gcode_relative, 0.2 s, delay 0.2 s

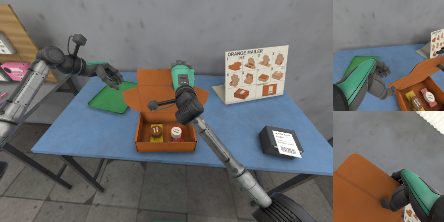R 592 -38 281, 82 4 -58, 58 3 82, 47, tips 15 16 124, 21 78 125, 4 78 125, -13 78 122, -28 81 109. L 588 192 258, -9 -63 -77, -100 5 8, 39, tips 15 -20 124, 21 -74 125, 4 -74 125, -12 -75 122, -27 -77 109. Base. Head 0 43. Camera 104 0 585, 70 -1 -71, -1 -100 0

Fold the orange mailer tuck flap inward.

T1 G91 G1 X-1.0 Y0.2 Z1.1 A0.3 B-3.9 C-0.5 S46.9
T2 G91 G1 X0.0 Y0.0 Z0.0 A0.0 B0.0 C0.0 S39.5
